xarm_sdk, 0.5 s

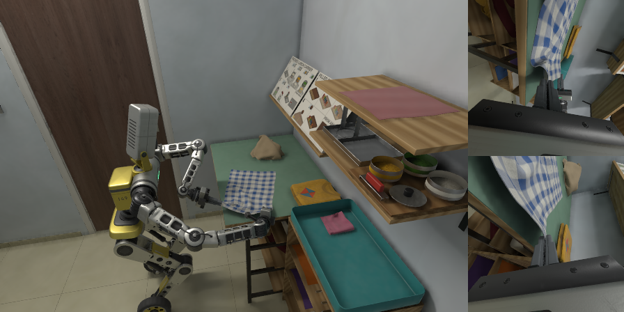R 658 -221 829, 46 81 -38, 18 33 93, 2. L 413 -90 831, 90 -23 -36, 36 -5 93, 2. Base. Camera 345 -1209 1826, 12 84 -53, 98 -17 -5
right.set_servo_cartesian([657.5, -221.0, 829.3, 112.2, 0.2, 150.6])
right.set_gripper_position(15)
left.set_servo_cartesian([412.8, -89.8, 830.5, 111.4, 2.2, 76.3])
left.set_gripper_position(15)
base.move(0.0, 0.0, 0.0)

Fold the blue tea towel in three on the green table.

right.set_servo_cartesian([649.2, -227.2, 884.8, 119.6, 1.4, 142.2])
right.set_gripper_position(0)
left.set_servo_cartesian([419.8, -66.6, 883.2, 110.5, 20.0, 79.0])
left.set_gripper_position(0)
